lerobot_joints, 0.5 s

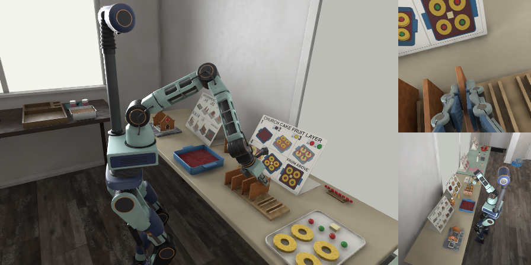R joints 9 57 -47 104 -78 -65 -129, 556 -286 92, 62 18 -77, 28 -96 1, 7. Torso joints 385. Base. Camera -17 -1134 731, 27 88 -38, 96 -27 3
{"j1.pos": 8.8, "j2.pos": 57.0, "j3.pos": -46.7, "j4.pos": 104.4, "j5.pos": -78.2, "j6.pos": -64.6, "j7.pos": -129.4, "grip.pos": 5, "t1.pos": 384.7, "forward.pos": 0.0, "left.pos": 0.0, "turn_left.pos": 0.0}

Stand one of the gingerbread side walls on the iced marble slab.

{"j1.pos": -4.4, "j2.pos": 43.7, "j3.pos": -55.6, "j4.pos": 110.8, "j5.pos": -85.3, "j6.pos": -54.8, "j7.pos": -110.1, "grip.pos": 0, "t1.pos": 385.0, "forward.pos": 0.0, "left.pos": 0.0, "turn_left.pos": 0.0}
